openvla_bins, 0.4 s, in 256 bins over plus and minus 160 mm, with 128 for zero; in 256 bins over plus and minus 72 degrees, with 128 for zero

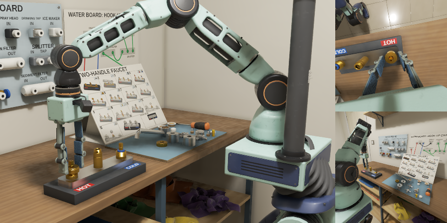R -257 137 1131, 0 98 21, -50 18 -85, 48. Base. Camera 467, 1 -98 -21

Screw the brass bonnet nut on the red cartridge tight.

128 128 128 128 127 128 4 128 128 128
